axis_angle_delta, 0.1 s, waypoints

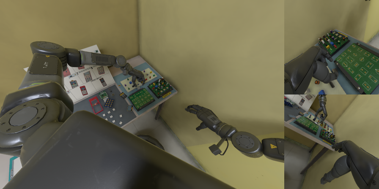R 330 -147 905, 19 23 -95, 63 72 30, 96, tips 15 -12 123, 21 106 124, 4 106 125, -13 107 122, -28 104 102. L 447 244 859, -20 -18 -96, -67 74 0, 23, tips 15 -20 124, 15 -73 126, 6 -43 74, -10 -40 66, -21 -39 60. Base. Head 26 57. Camera 59 31 1424, 48 24 -85, 44 -90 0

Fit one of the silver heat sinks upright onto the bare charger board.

right position: 0.0 0.0 0.0; rotation: -0.79 0.15 -0.59 0.7
left position: 0.1 0.8 -0.2; rotation: -0.12 0.10 0.99 7.6; gripper: 2.3; thumb: 0.0 0.0 0.0; index: 0.0 0.0 0.0; middle: 0.0 0.0 0.0; ring: 0.0 0.0 -0.1; little: 0.0 0.0 -0.1
base: 0.1 0.0 -0.1
head: -0.2 -0.1
